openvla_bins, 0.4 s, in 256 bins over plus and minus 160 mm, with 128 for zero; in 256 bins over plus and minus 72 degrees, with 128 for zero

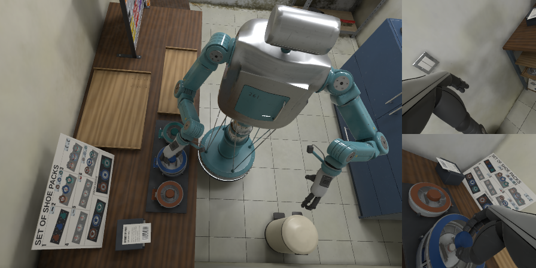R -137 113 1127, -11 43 90, -88 38 -29, 33, tips 15 22 124, 24 70 125, 6 70 125. L 415 225 941, -9 42 90, 27 -86 43, 96, tips 15 12 123, 21 -106 124, 4 -106 125. Base. Camera 1176, 9 -42 -90

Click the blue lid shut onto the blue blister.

129 130 131 128 128 128 49 128 123 130 128 129 129 128 130 129 128 128 128 128 128 128 255 128 128 128 128 128 128 128 128 128 128 128 128
